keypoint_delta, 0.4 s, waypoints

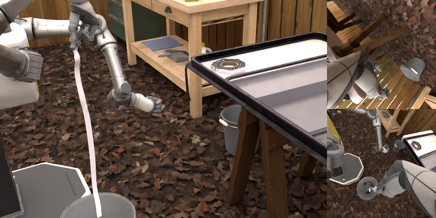R -294 374 1177, -34 90 -29, 41 42 81, 0, tips 17 40 136, 19 53 135, 7 49 68, -12 46 60. L -79 862 1737, 48 21 85, -77 -35 52, 39, tips 12 -13 134, 16 -89 136, 7 -47 80, -11 -44 71. Camera 1472, -2 46 89, 100 5 0

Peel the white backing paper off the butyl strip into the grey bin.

R500500500498498496502502503t506543478i508463477m500500500 L500500500497498502504501497t500500500i500499499m500500500r500500500
